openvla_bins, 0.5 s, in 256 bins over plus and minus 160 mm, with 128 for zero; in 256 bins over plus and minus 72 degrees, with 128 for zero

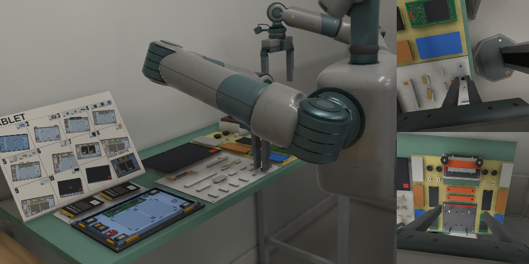R 307 -194 1733, 8 95 29, 76 -25 60, 128. L 198 105 1416, 8 95 29, 70 16 -70, 21. Base. Camera 548, -8 -95 -29

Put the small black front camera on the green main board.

128 128 128 128 128 128 255 128 129 128 128 128 128 10 128 128 128
